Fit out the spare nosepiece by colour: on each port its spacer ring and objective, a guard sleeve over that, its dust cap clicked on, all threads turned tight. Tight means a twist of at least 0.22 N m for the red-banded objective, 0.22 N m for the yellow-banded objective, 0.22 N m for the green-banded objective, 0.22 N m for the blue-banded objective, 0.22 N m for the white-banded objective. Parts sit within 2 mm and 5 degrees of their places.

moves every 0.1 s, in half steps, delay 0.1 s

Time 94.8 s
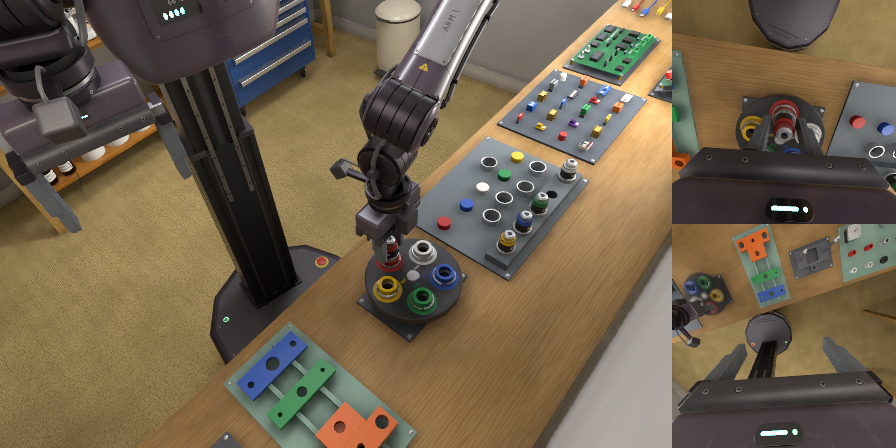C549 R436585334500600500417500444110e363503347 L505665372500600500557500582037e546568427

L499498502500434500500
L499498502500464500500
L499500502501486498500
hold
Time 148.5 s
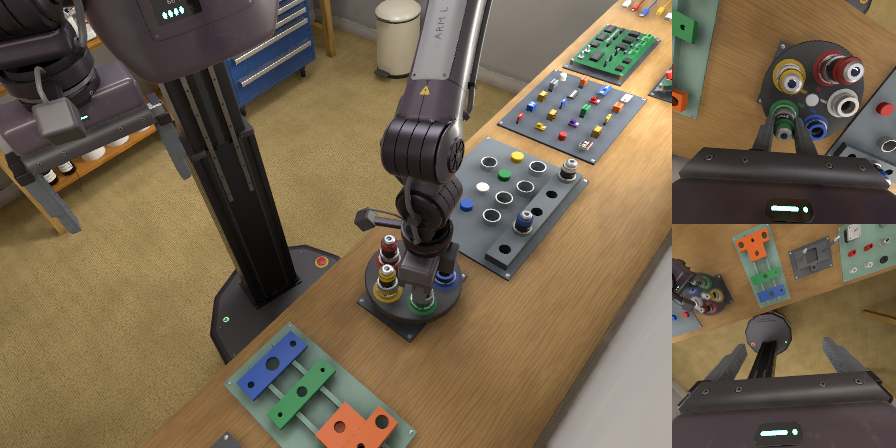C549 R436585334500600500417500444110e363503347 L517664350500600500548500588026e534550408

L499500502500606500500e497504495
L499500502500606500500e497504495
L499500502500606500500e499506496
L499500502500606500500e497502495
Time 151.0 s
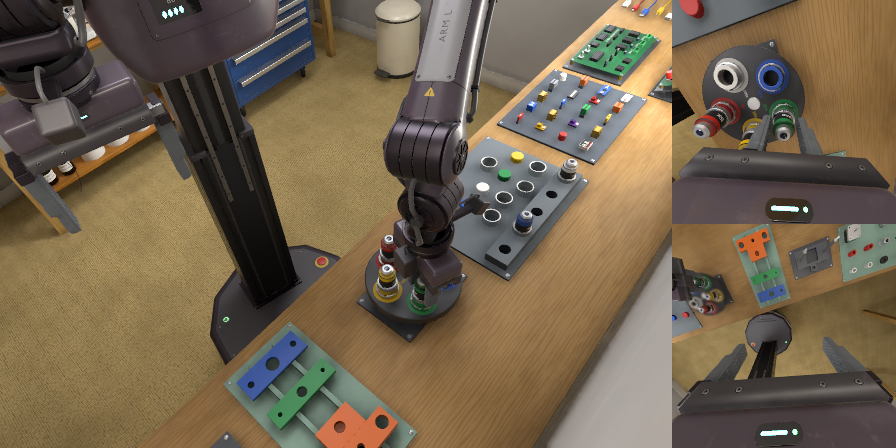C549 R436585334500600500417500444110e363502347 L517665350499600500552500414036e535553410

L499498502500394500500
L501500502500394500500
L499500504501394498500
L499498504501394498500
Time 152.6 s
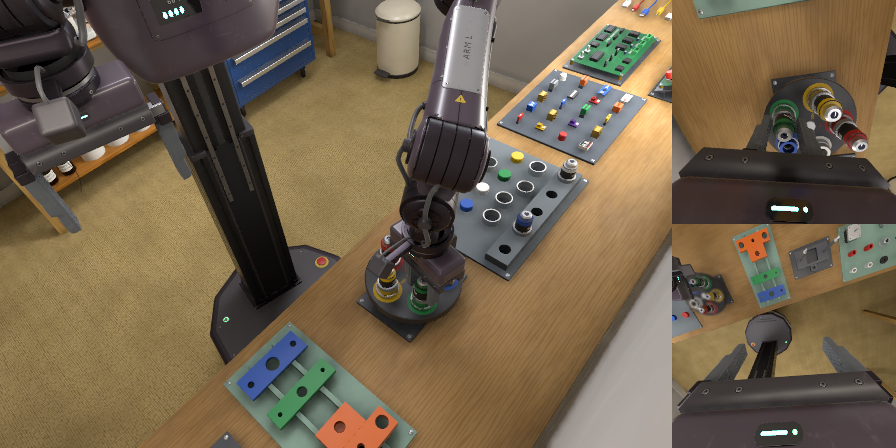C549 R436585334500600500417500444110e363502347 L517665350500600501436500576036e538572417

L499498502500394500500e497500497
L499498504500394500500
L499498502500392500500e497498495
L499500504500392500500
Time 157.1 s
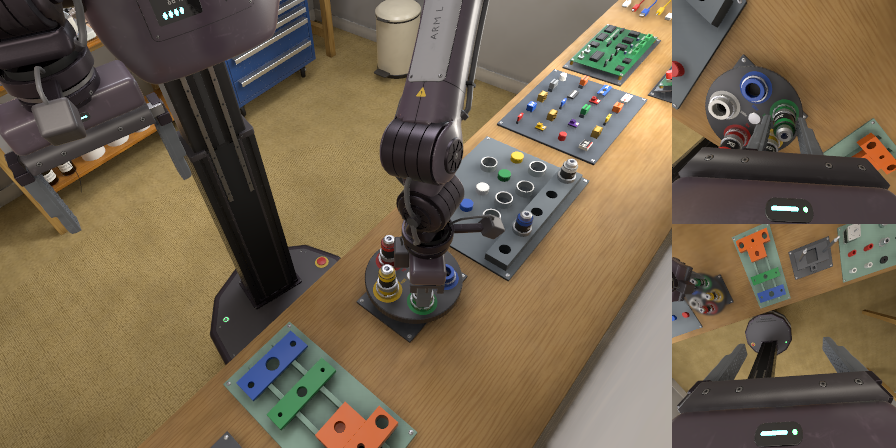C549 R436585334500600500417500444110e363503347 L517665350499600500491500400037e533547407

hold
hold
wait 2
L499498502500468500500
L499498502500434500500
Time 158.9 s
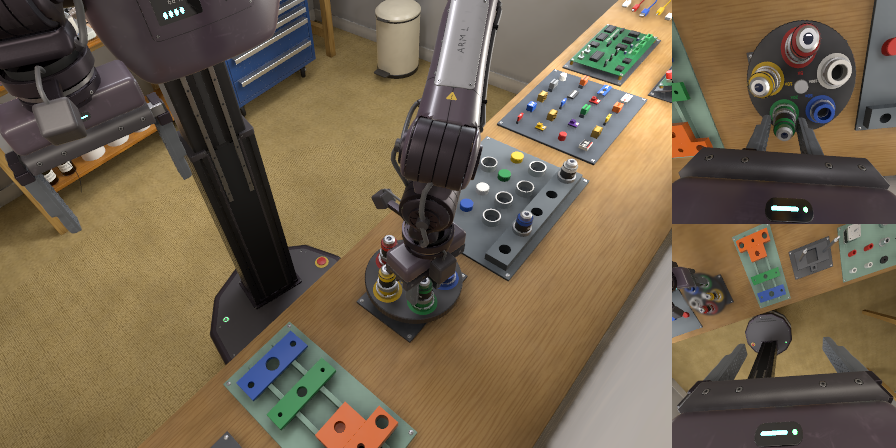C549 R436585334500600500417500444110e363503347 L518665350500600500575500566037e538566415

L499500502500394500500
L499500504500394500500
L499498504501392498500
L501498502501392498500e495506496
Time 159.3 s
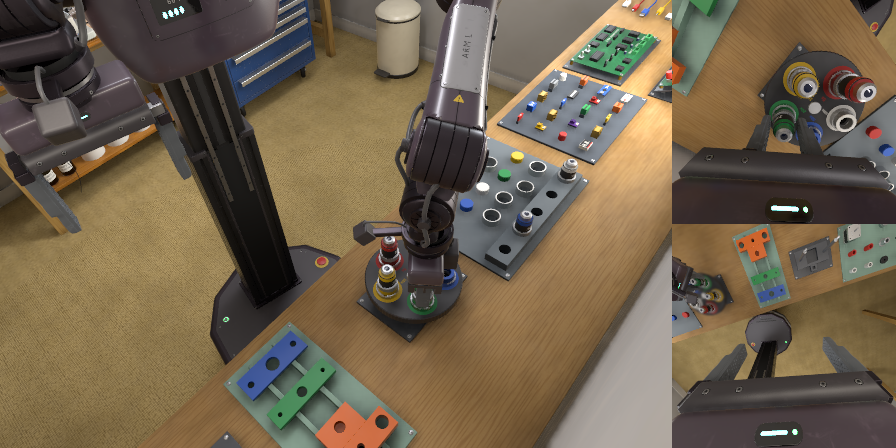C549 R436585334500600500417500444110e363503347 L517665350500600500502500600037e538571417

L499498502500394500500e497496495
L499498502498394499500e497496495
L499498502500394500500e496502499
L499498502500394500500e495500495
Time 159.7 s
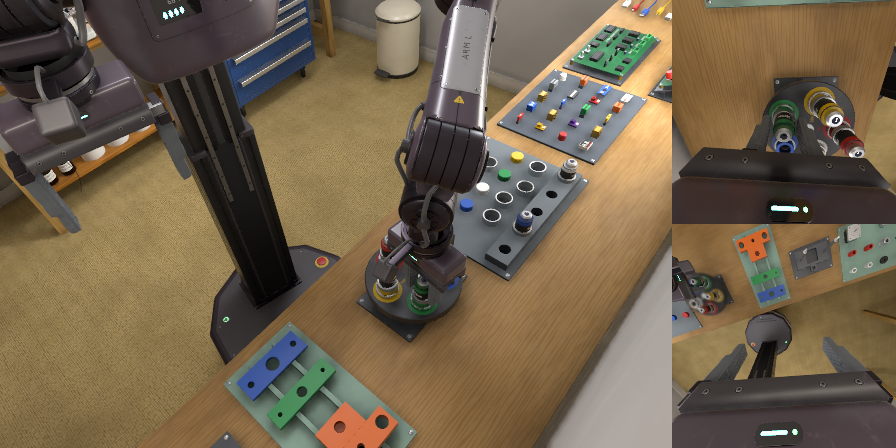C549 R436585334500600500417500444110e363503347 L517665350501600500428500570037e538571417

L499498504500392500500e497502497
L499498502500392500500e497500497
L499500502500394500500e497498497
L499498502500394500500e497500497
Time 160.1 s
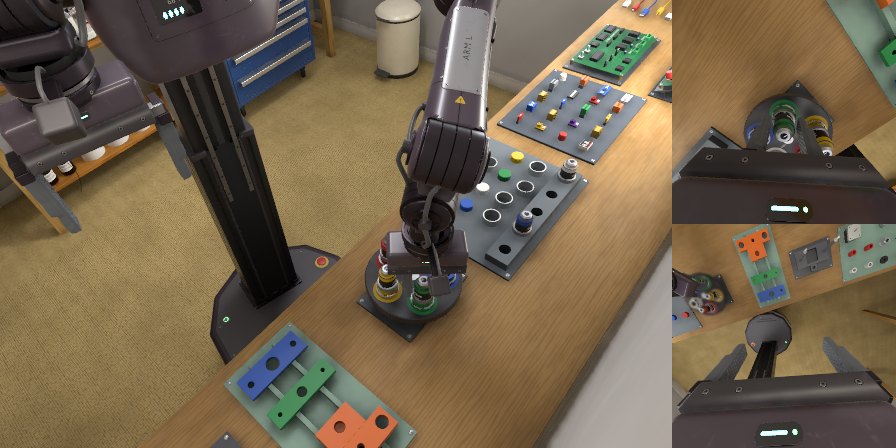C549 R436585334500600500417500444110e363503347 L517665350500600501400500494037e537572417

L499498504500394500500
L499498504500398500463
L499500504500426500500
L501498502498460499500
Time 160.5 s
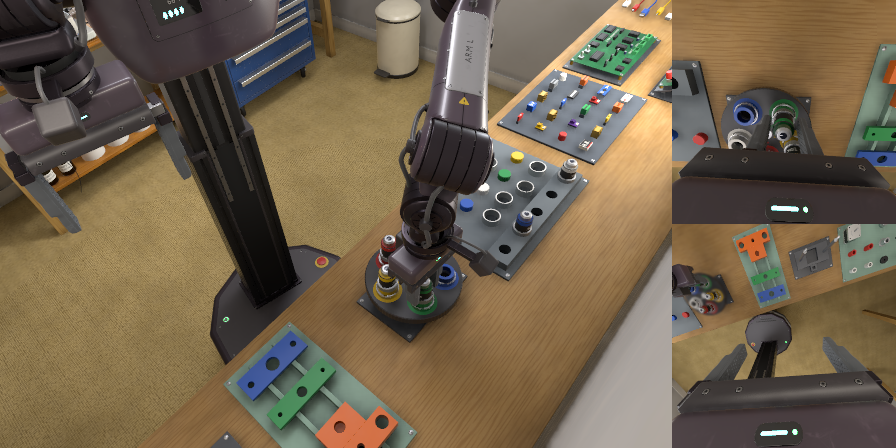C549 R436585334500600500417500444110e363503347 L517665350500600501432500427037e537574417

L499498502498484499500
L499498502500496500500
hold
hold
hold
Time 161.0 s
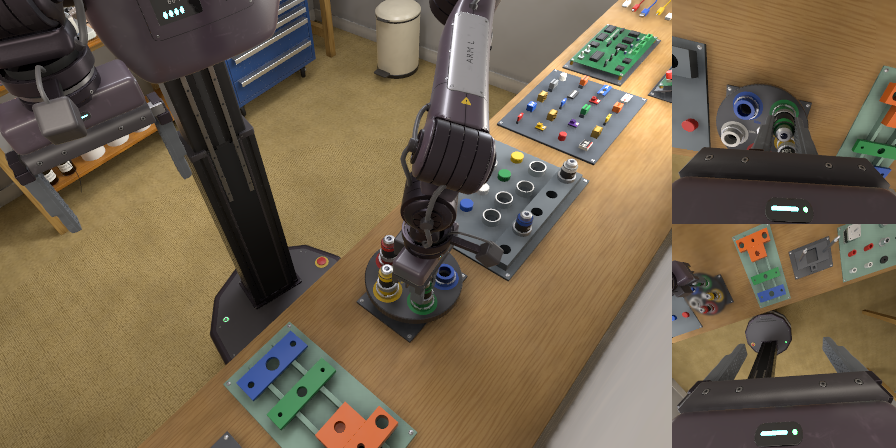C549 R436585334500600500417500444110e363503347 L517665350500600500441500419026e537575418

hold
L499498502500532500500
L499498502500566500500e499478487
L499498502500588500500
L499498502500600500500
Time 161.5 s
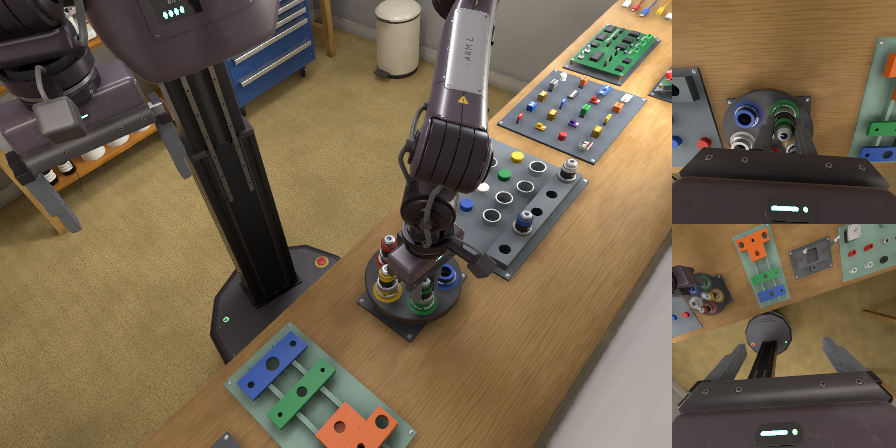C549 R436585335500600500417500444110e363503347 L517665350500600500418500443026e537573417

L499498502500604500500
L499498502500606500500
L499498502500608500500
L499498502500608500500e496472484
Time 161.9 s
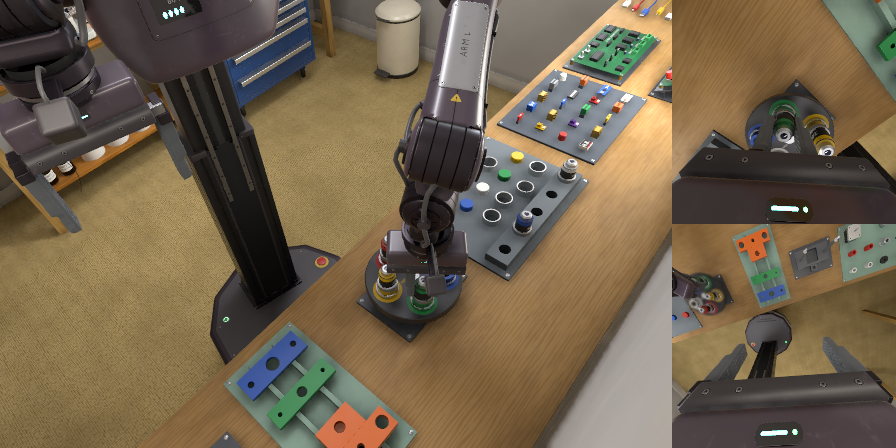C549 R436585334500600500417500444110e363503347 L517665350500600500402500520026e538569416

L499498502500606500500
L499498502500606500500
L499498502500606500500
L499498502500606500500e492470485
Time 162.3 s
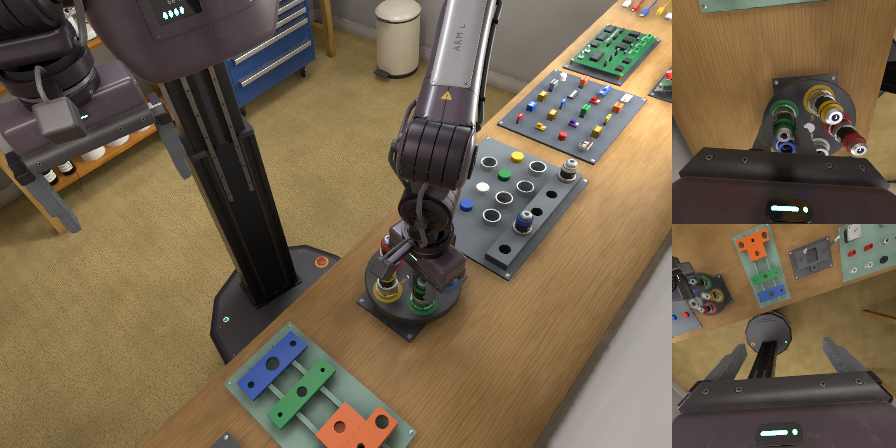C549 R436585334500600500417500444110e363503347 L518665350500600500448500585026e538563414

L499498502500608500500
L499498502500608500500
L499498502500606500500
L499498502500606500500
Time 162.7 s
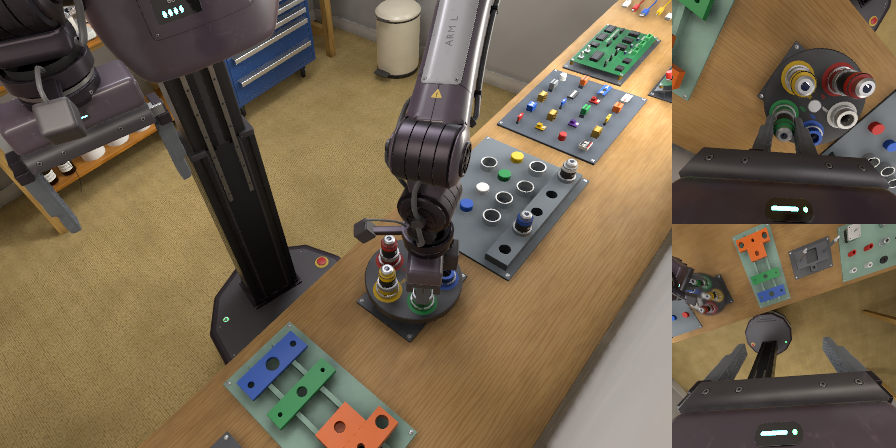C549 R436585334500600500417500444110e363502346 L518665350500600500528500596026e537557411

L499498502500606500500e485470479
L499498504500606500500
L499498504500608500500e491484489
L499498504500608500500e499502496
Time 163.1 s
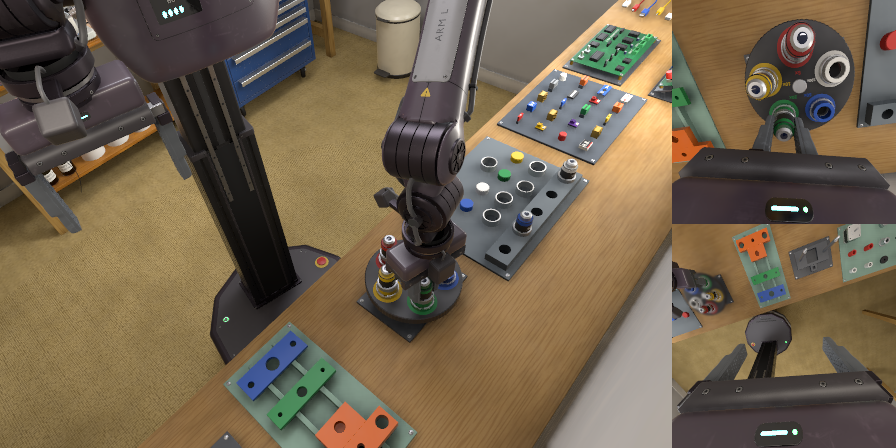C549 R436585334500600500417500444110e363503347 L518665350500600500589500545026e534550408

L499498504500606500500e501508498
L499498504500606500500e499506498
L499498504500606500500e499506496
L499498504500606500500e497502495
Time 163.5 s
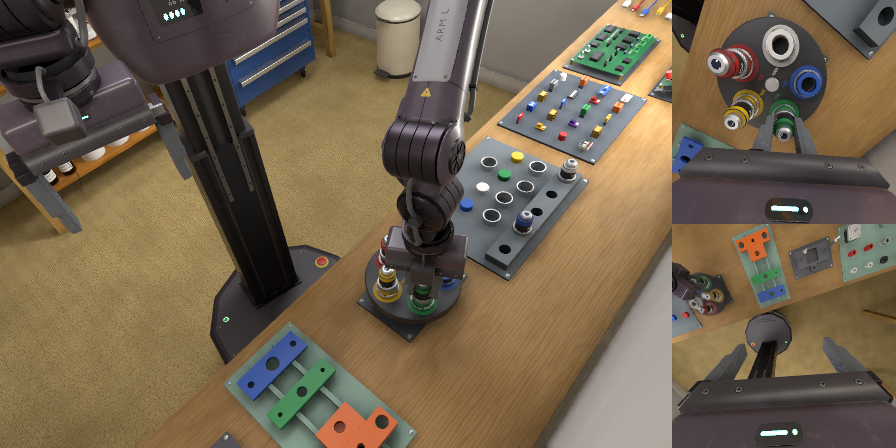C549 R436585334500600500417500444110e363503347 L517665350500600500594500465026e534550408

L499498504500608500500e497504495
L499498504500608500500e499506496
L499498504500606500500
L499498504500600500510
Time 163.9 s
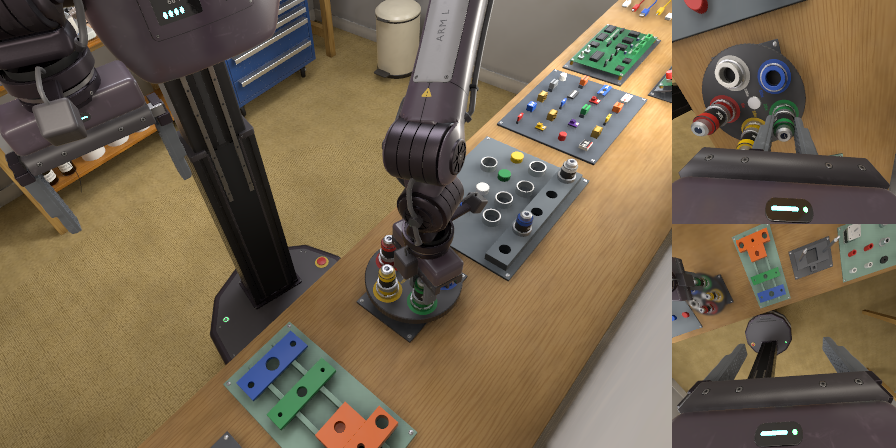C549 R436585334500600500417500444110e363503347 L517665350500600500538500407026e534550409

L499498504500572500500e491488489
L499498504500540500500
L499498504500518500500
hold
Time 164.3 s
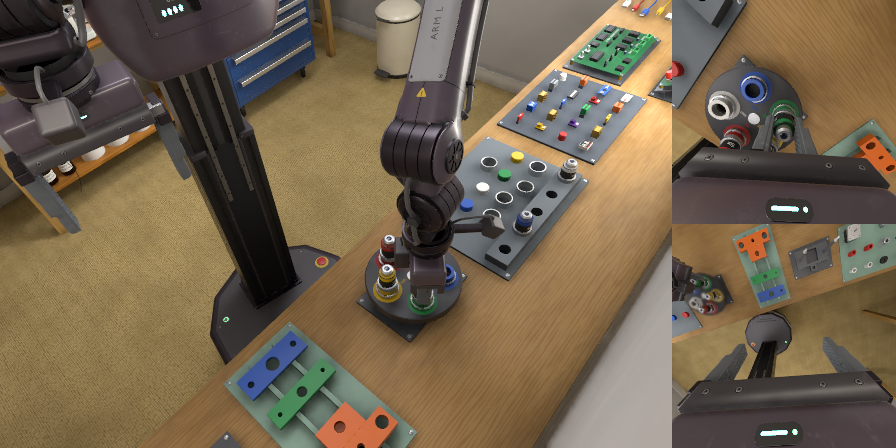C549 R436585334500600500417500444110e363502346 L517665350500600500492500400032e533547407

L501498502
hold
hold
hold
L499500502500468500500
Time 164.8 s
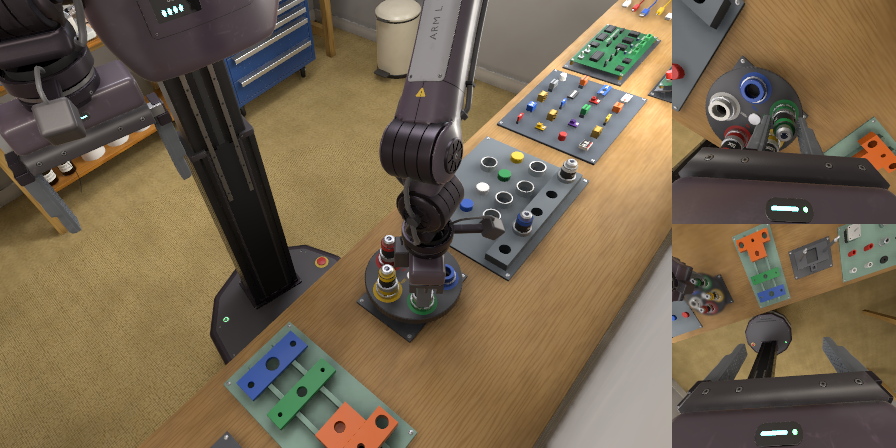C549 R436585334500600500417500444110e363502346 L517665350500600500491500400036e532547407

L499500502500434500500
L499498502500412500500
L501498502498400499500
L501500504498396499500
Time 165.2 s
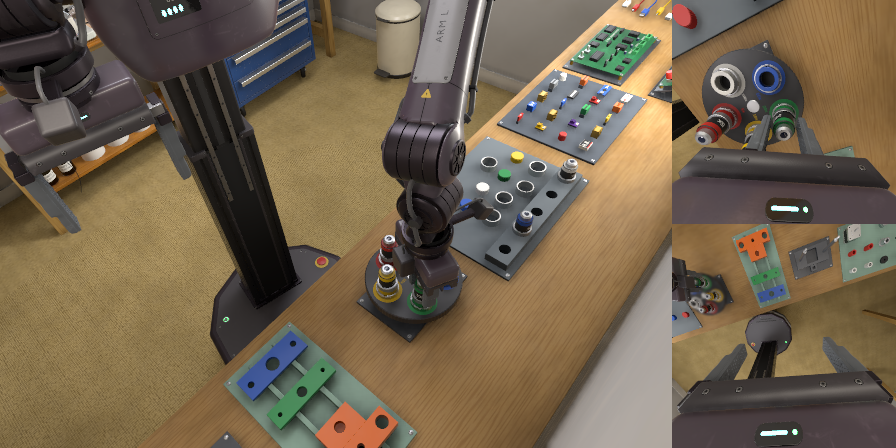C549 R436585334500600500417500444110e363502346 L517665350500600500543500410036e534551408

L499498504500394500500
L499498502500394500500
L499498502500394500500
L501500502500394500500
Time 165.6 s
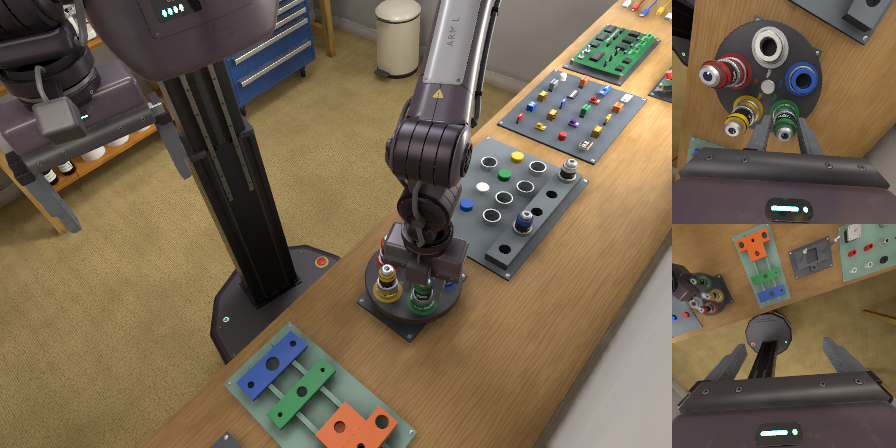C549 R436585334500600500417500444110e363502346 L517665350500600500595500469036e537557412

L499500502500394500500
L499498502498394499500
L499498502498394499500
L499498504500394500500
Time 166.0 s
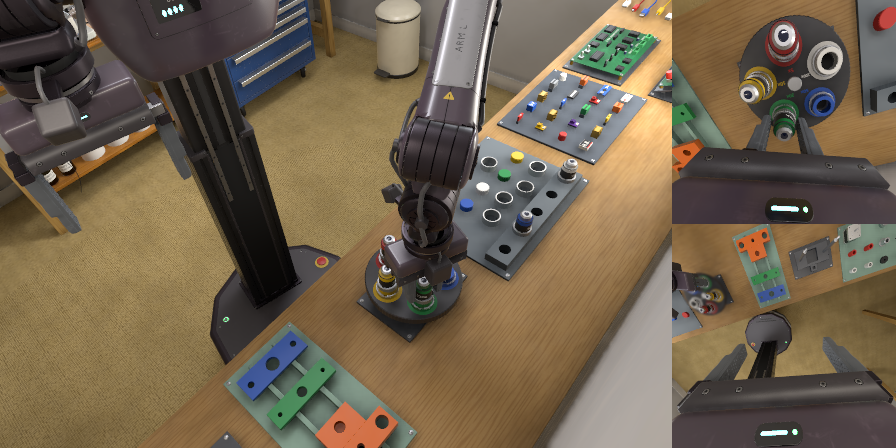C549 R436585334500600500417500444110e363502346 L517665350500600499587500549036e538564414

L501498504500394500500e498520501
L499500502500394500500
L499498502500394500500
L499498504500394500500
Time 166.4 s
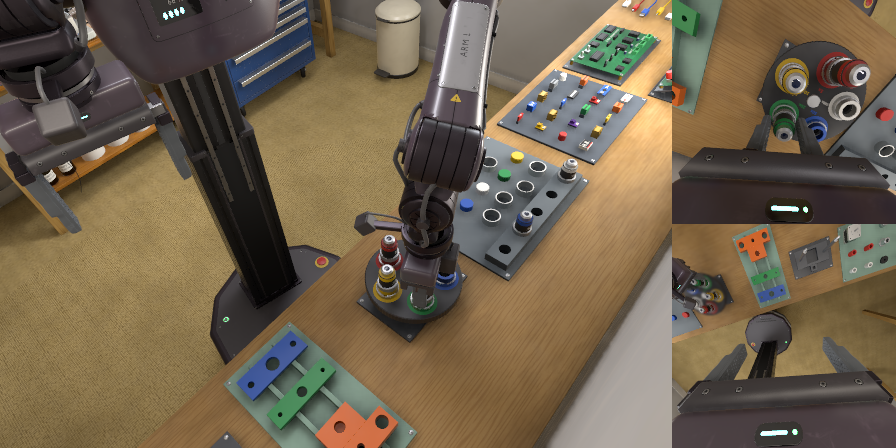C549 R436585334500600500417500444110e363503347 L517665350500600500524500597036e538569416

L501500504500400500463e495506496
L499500502500428500500
L499498502500460500500
L499498504500482500500
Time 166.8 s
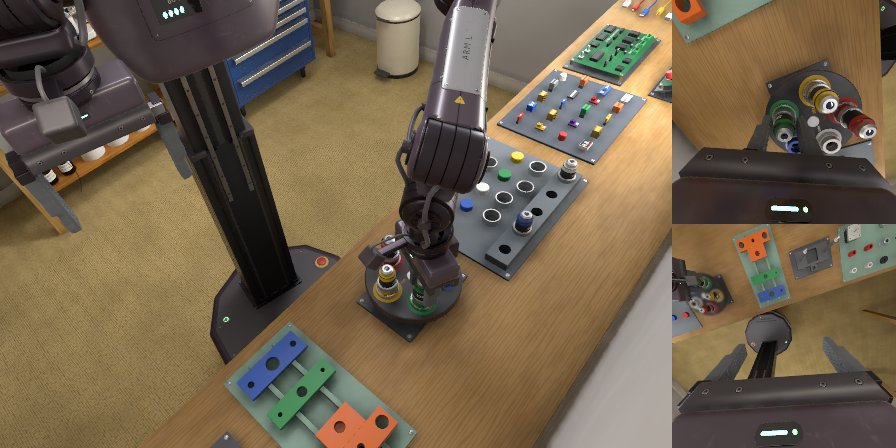C549 R436585334500600500417500444110e363503347 L517665350500600500461500592028e538572417

hold
hold
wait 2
L499498502500530500500
L499498502500560500500
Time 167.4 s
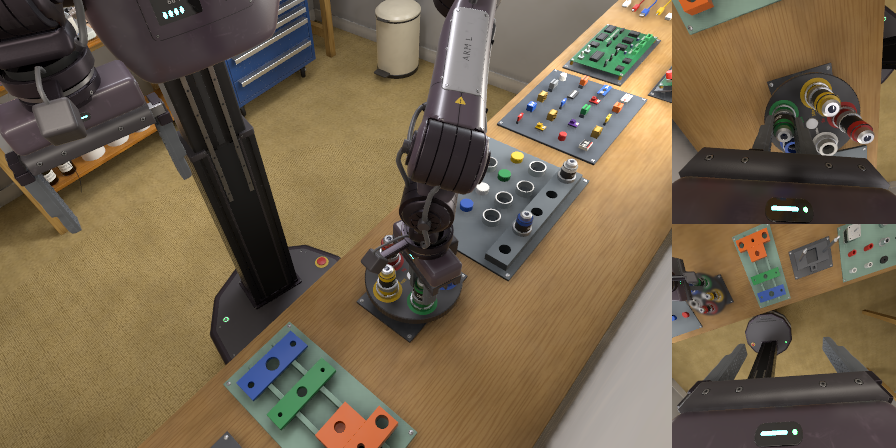C549 R436585334500600500417500444110e363503347 L517665350500600500457500590027e538572417

L499498502500570500500e499480489
L499498502500568500500
L499498502500550500500
L499498502500532500500
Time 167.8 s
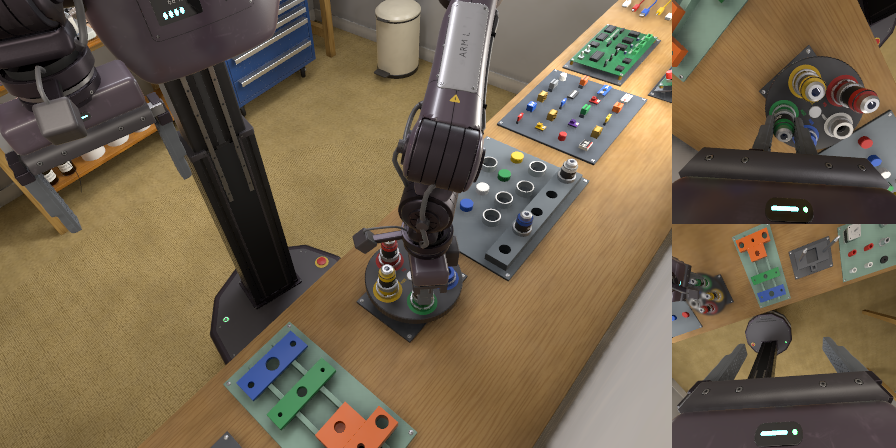C549 R436585335500600500417500444110e363503347 L517665350500600500505500600027e538569416

L499498502500526500500
L499498502500524500500
L499498502500522500500
L499498502500524500500
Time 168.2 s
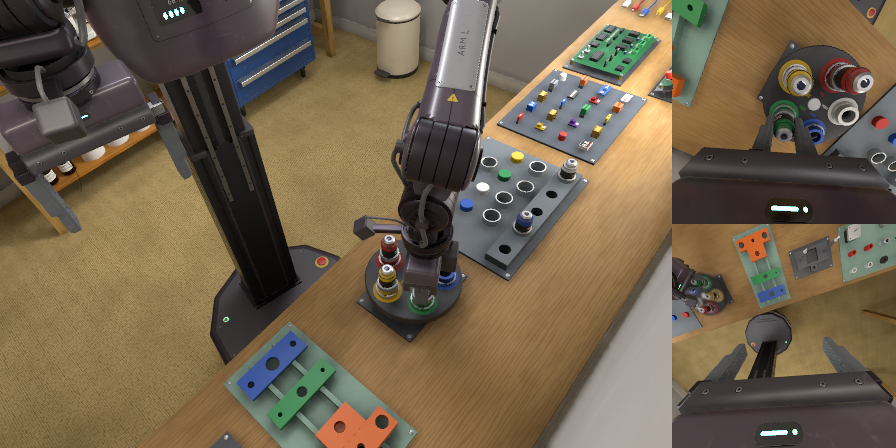C549 R436585334500600500417500444110e363503347 L517665350500600500527500596027e538567415

L499498502500538500500
L499498502500550500500
L499498502500556500500
L499498502500556500500
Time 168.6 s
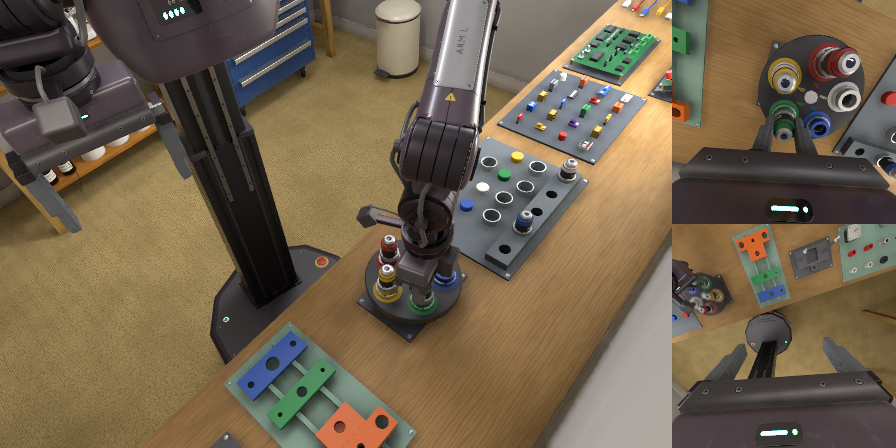C549 R436585334500600500417500444110e363503347 L517665350500600500553500585027e538566415

L499498502500556500500
L499498502500556500500
L499498502500558500500e494480490
L499498502500556500500
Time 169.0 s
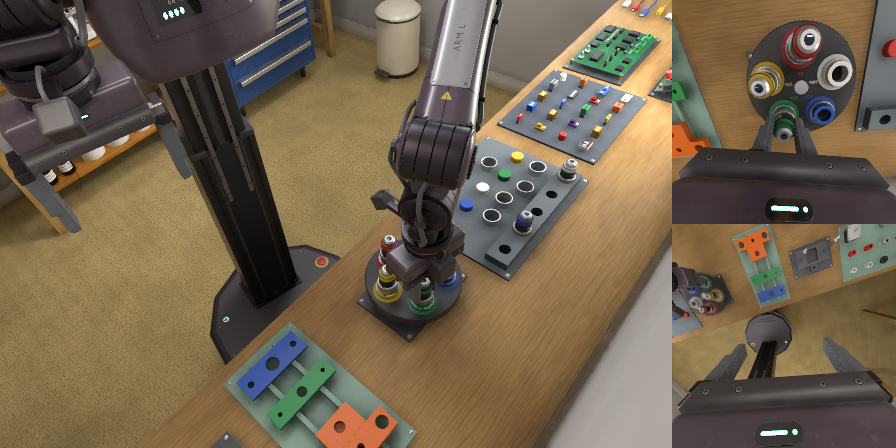C549 R436585334500600500417500444110e363503347 L518665350500600500584500555027e538563414

L499498502500494500500
L499498504500472500500
hold
hold
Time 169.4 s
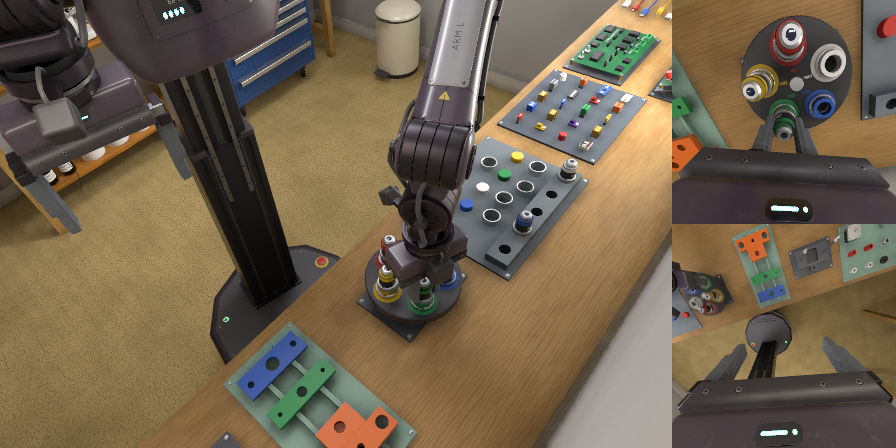C549 R437585334500600500417500444110e363503347 L518665350500600500589500546027e538561413

hold
L499498504500524500500
L499498504500552500500
L499498504500566500500
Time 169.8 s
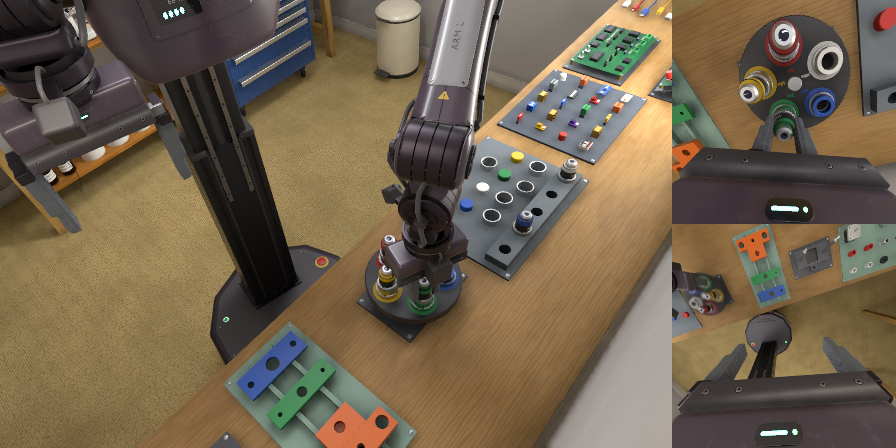C549 R436585334500600500417500444110e363503347 L518665350500600500594500535027e538561413

L499498504500564500500
L499498502500540500500
L499498502500514500500
hold
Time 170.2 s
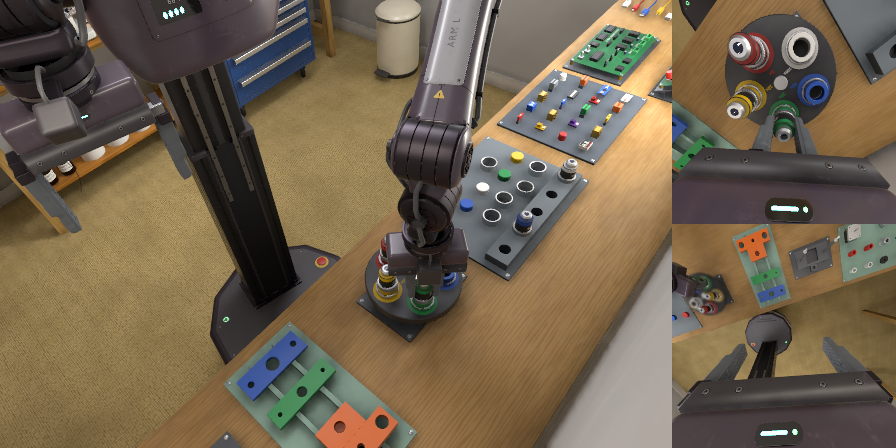C549 R436585334500600500417500444110e363503347 L517665350500600500600500500027e537558412

hold
L499498502500502500511
hold
hold
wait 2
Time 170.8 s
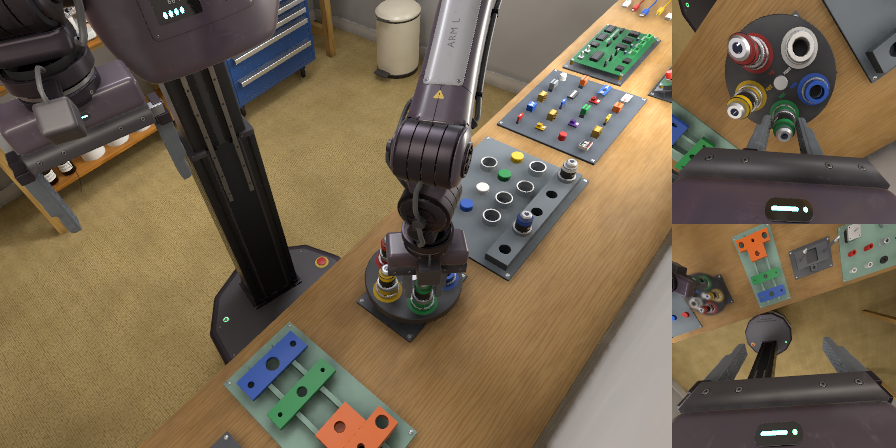C549 R436585334500600500417500444110e363503347 L517665350500600500600500499038e537558412

hold
L501494502
L501482502
L501464504498492499500
L504442507498480499500
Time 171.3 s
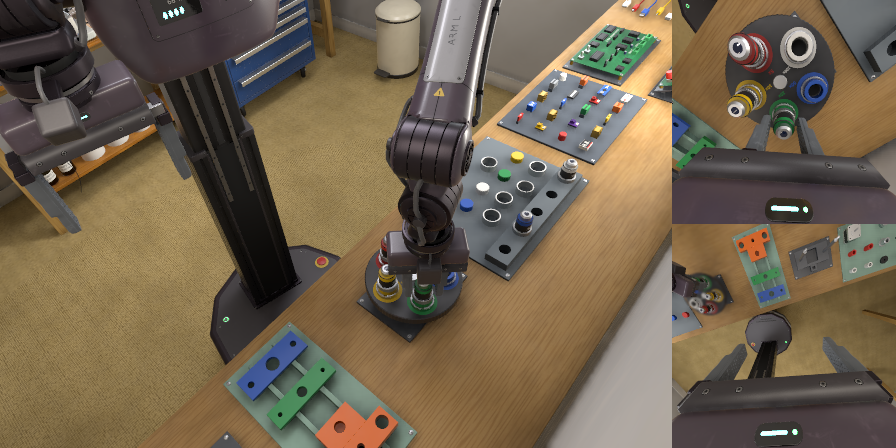C549 R436585334500600500417500444110e363503347 L518663350500600500600500499038e537557412

L516442517500456500500
L530456527500424500500
L549476540502404501500
L564492553501398502500
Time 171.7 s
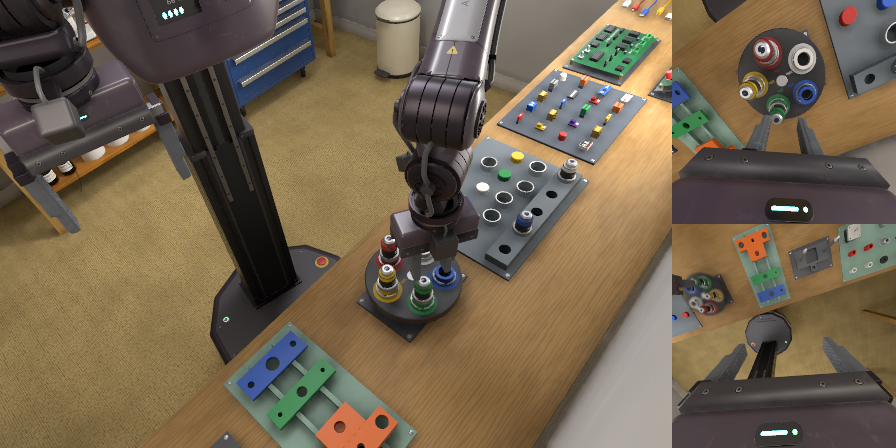C549 R436585334500600500417500444110e363503347 L521652353501600499594500534038e543553418

L574500562499394502500e536510566
L580500565500394500500
L580498565500396500500
L580498565500396500500
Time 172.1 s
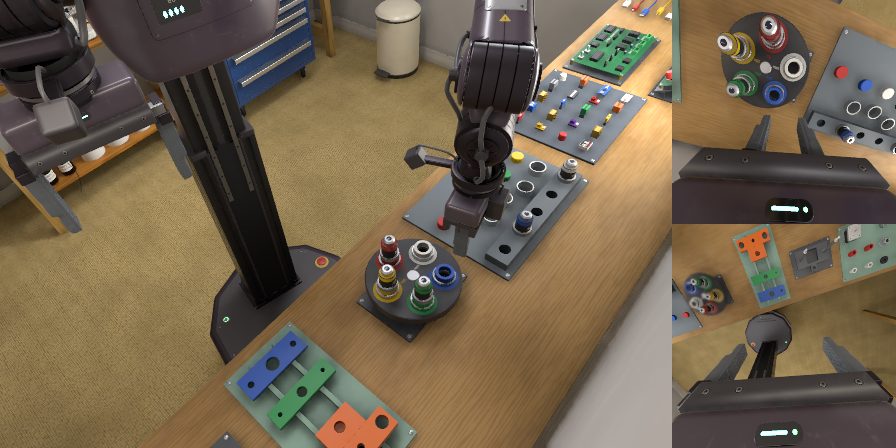C549 R437585334500600500417500444110e363502346 L537651365500600500540500592038e551556434

L576498562500394500500
L573500559500394500500
L568500554502396501500
L558498547502396501500e504502530
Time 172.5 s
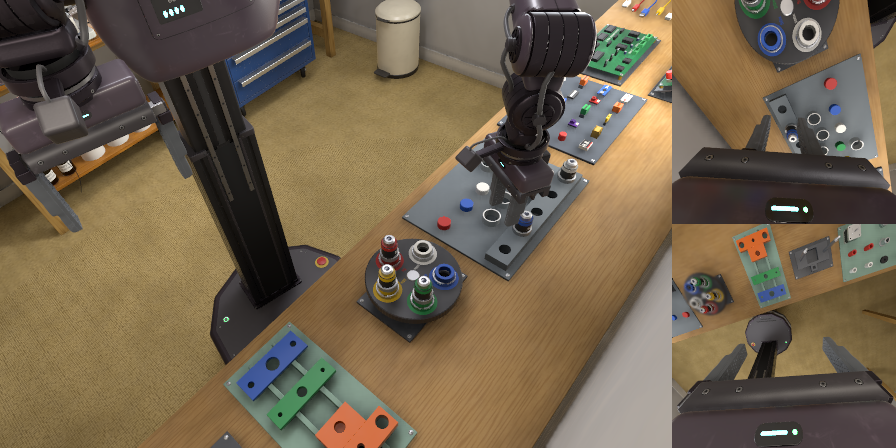C549 R437585335500600500417500444110e363502346 L555651379500600499461500592038e555558449

L545498539501396498500e503502526
L536498528501394498500e501506519
L523500521500394500500e500512508
L511504511500396500500e498510506
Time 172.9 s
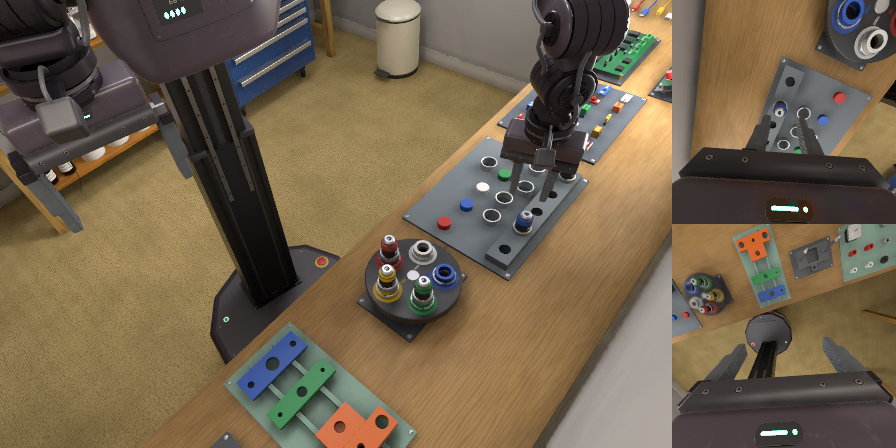C549 R437585335500600500417500444110e363503347 L566651388500600500406500535038e556559457

L504518507500400500500
L501536502500406500500
L498548501500426500500
L496548501500458500500
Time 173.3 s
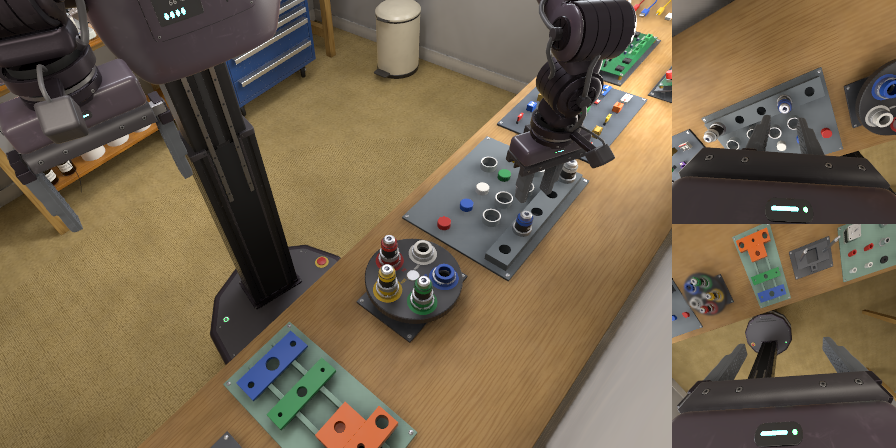C549 R437585335500600500417500444110e363503347 L569656390500600500409500459038e555563458

L498534501500480500500
L498520501
hold
L498500501
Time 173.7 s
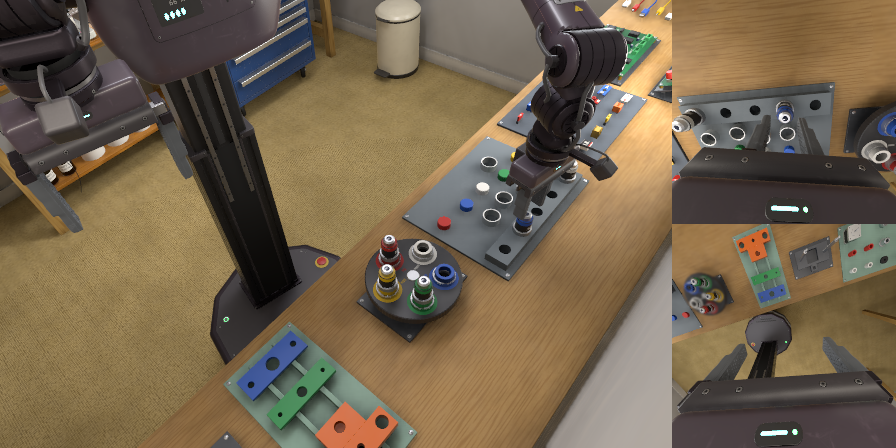C549 R437585335500600500417500444110e363503347 L569664389499600501420500441038e554567456

L498498501
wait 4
L496498501
hold
hold
hold
L498514499
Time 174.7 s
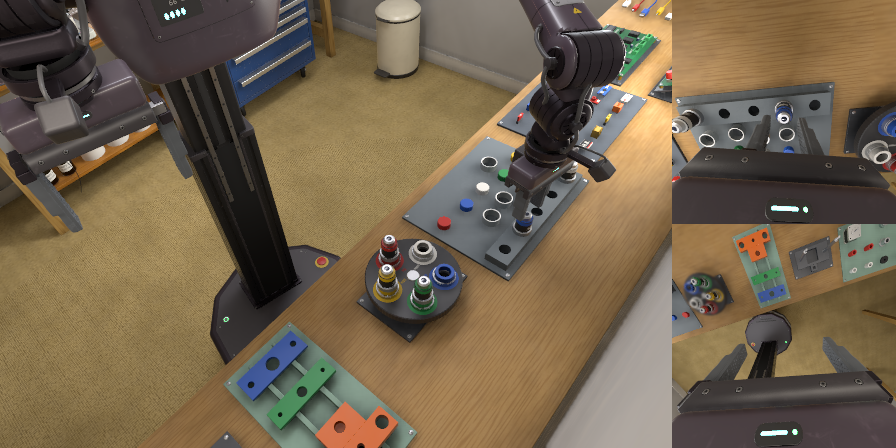C549 R437585335500600500417500444110e363503347 L568665389499600500419500441038e554567456

L498530499
L498538501
L498536499
L498526501
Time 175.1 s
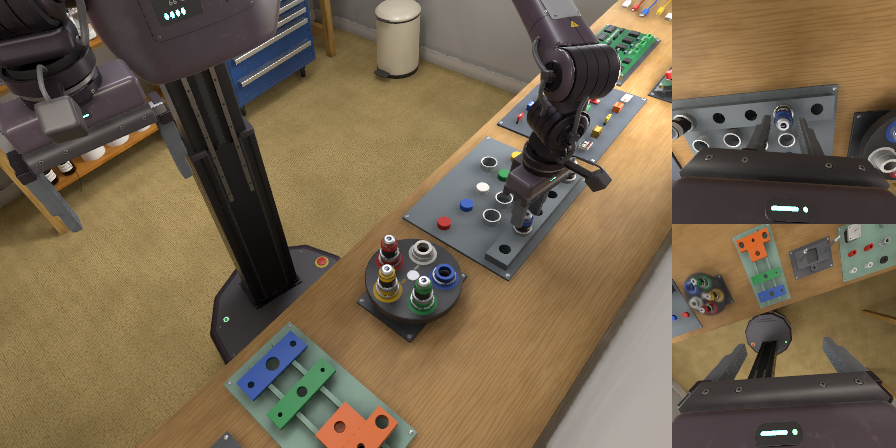C549 R437585335500600500417500444110e363503347 L568670389499600501419500441038e554570454

L498514501
L497506503
hold
hold
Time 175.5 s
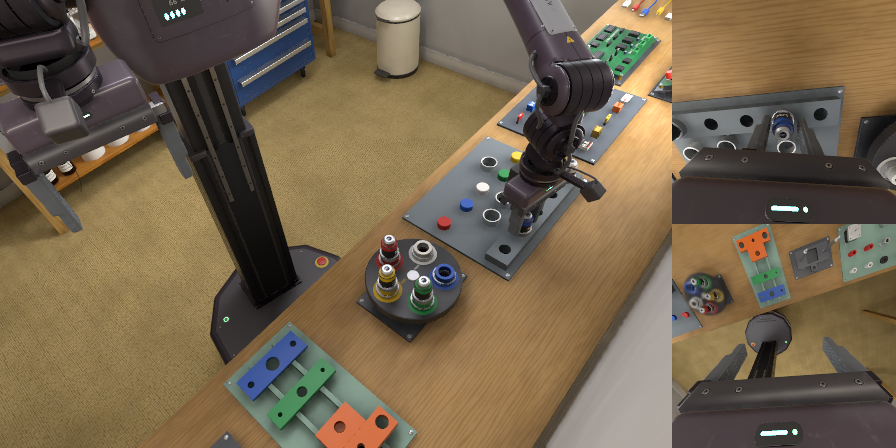C549 R437585335500600500417500444110e363503347 L568675389499600501419500441038e553572453

L498498499499500498462
hold
L498498501500500500500
hold
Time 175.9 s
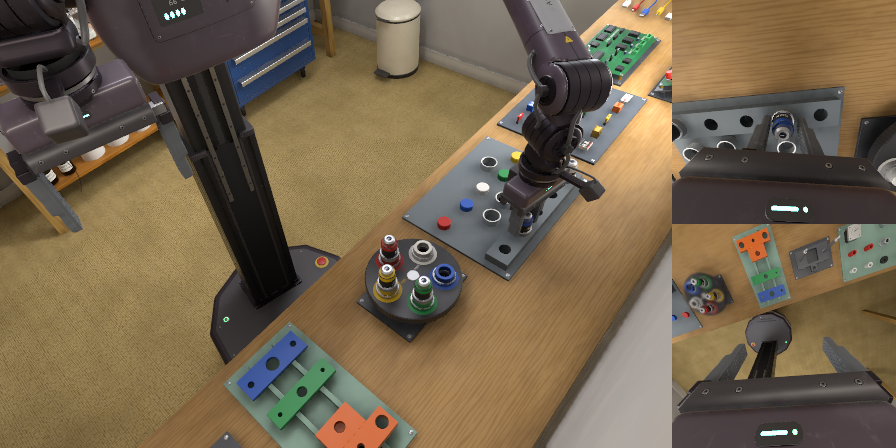C549 R437585335500600500417500444110e363503347 L568675389500600500419500441035e553572454

hold
hold
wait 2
L498488501
L498474501
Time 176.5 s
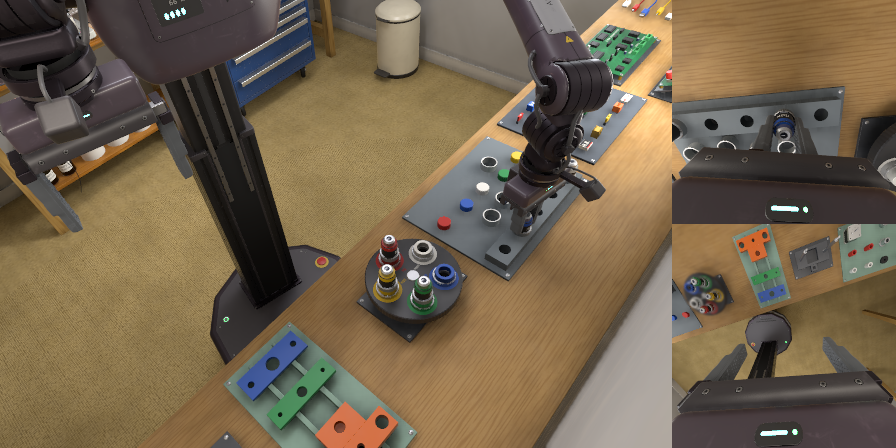C549 R437585335500600500417500444110e363503347 L568675389500600500419500441026e553572454

L494446498500498500500e506474502
L487424494500496500500
L471422484500494500500
L454434473500490500500
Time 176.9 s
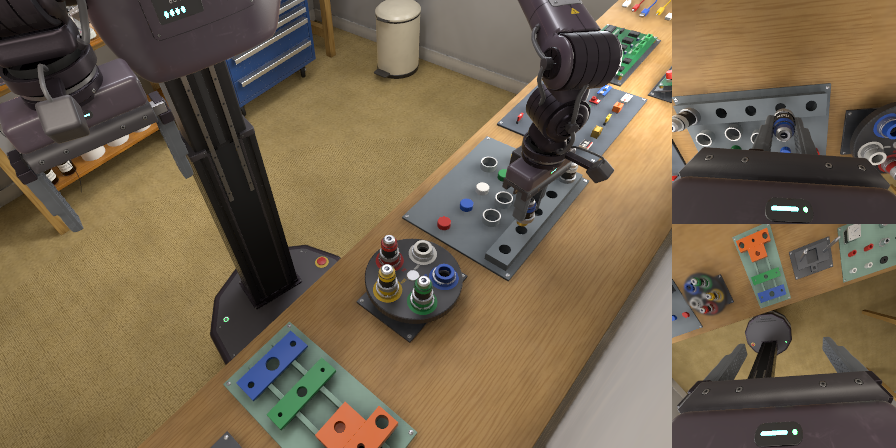C549 R437585335500600500417500444110e363503347 L566662388500600500420500439026e554567456

L435458457500488500500e498488460
L421480447502488501500e494488445
L416492444502488501500e490488431
L416496444500488500500e486494432
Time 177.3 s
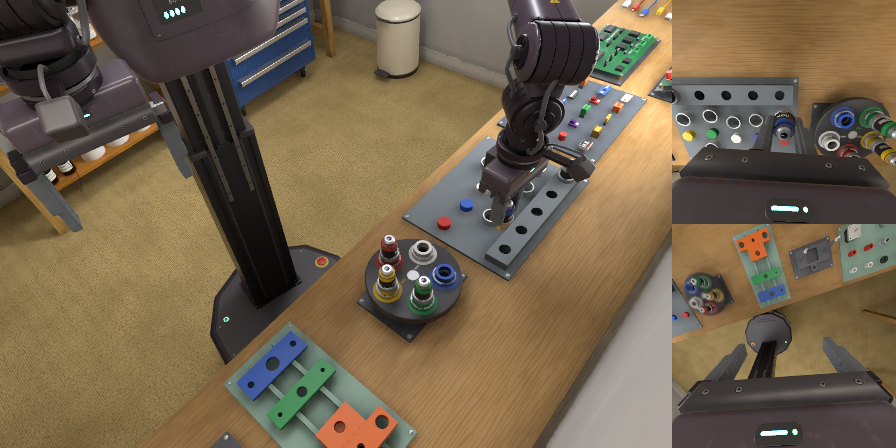C549 R437585335500600500417500445110e363503347 L552655378500600500426500432026e554563449

L419498449498488499500e482504437
L427498455500488500500
L440498463499486502500
L450498470498486501500
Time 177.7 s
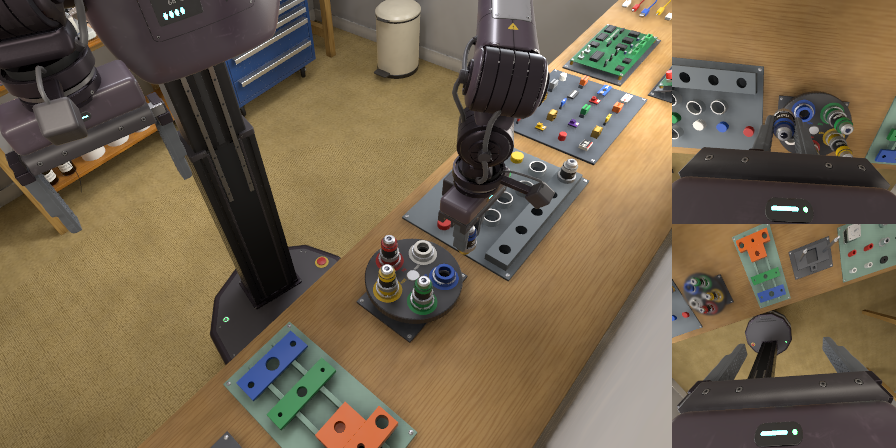C549 R436585334500600500417500444110e363503347 L535655366500600501433501426026e551563436

L465498478498488499500
L477498487500488500500
L487498494500490500500
L494500498500490500500
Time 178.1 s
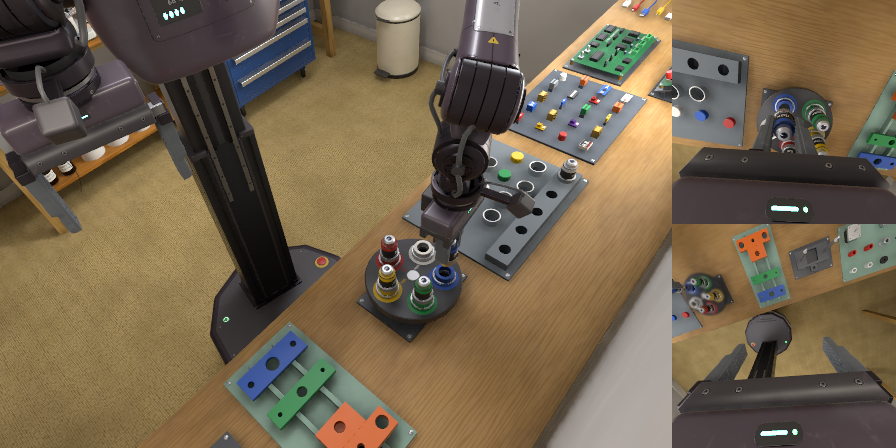C549 R437585334500600500417500444110e363503347 L528655362500600500441500419026e548565430

L499510502
L501520502500496500500
L499518502
L498512501
